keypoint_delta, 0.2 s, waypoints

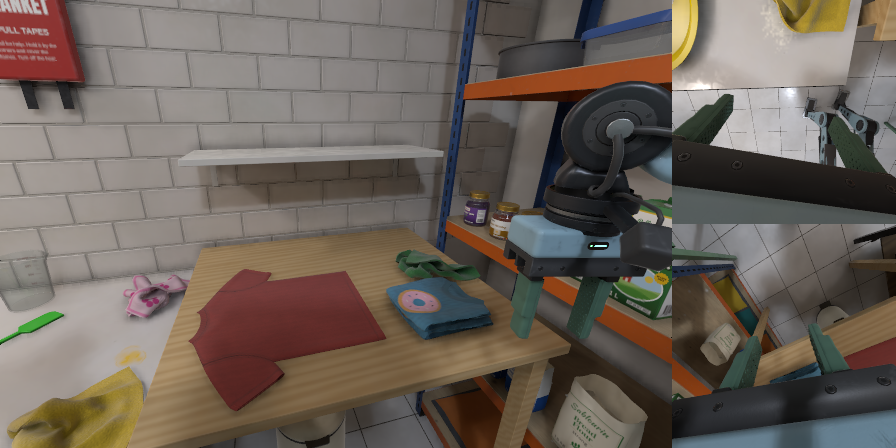R 238 217 269, 0 100 0, -100 0 0, 55. L -451 279 165, 0 100 0, 100 0 0, 110. Base. Head 0 20. Camera 1281, 0 34 94, 100 0 0

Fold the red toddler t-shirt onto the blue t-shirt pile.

R500501502500500499500500499 L500500502500501499500501499 B546494524
